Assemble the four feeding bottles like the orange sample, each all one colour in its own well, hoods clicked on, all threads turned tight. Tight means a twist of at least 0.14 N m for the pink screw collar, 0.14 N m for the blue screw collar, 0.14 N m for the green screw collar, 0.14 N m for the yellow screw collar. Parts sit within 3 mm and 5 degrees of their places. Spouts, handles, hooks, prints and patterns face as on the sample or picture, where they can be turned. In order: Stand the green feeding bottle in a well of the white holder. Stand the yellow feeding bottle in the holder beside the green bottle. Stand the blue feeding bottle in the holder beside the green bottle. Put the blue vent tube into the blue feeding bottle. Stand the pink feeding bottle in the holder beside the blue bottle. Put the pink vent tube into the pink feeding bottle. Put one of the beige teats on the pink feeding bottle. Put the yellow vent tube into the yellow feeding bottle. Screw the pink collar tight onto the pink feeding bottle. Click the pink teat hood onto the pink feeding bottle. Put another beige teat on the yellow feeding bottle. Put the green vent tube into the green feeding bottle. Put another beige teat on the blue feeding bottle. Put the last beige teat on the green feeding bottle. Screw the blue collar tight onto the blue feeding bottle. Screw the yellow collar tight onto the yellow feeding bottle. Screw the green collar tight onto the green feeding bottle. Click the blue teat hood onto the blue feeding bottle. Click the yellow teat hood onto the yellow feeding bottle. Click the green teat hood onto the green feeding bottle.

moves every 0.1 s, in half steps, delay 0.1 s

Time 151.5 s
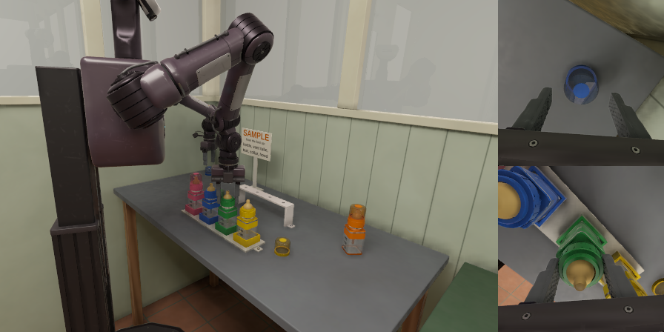C516 R482601490500600500600500506050e495475441 L445613655500600500542500591068e411514593

R499500498500554500500 L498512496
R499500498500580500500 L498524496
R497500497502602499500e522530486 L499534494
R497500497502612499500 L499534494
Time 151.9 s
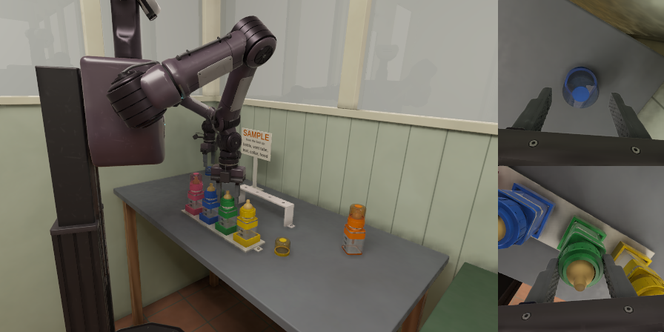C516 R482602490500600500595500469050e498477440 L445616655500600500542500591068e413516593

R497500497500616500500 L497530495
R498500496501616502500e520534486 L497522497
R498502496501614502500 L498514496500502500470
R497500497500614500500 L497506495
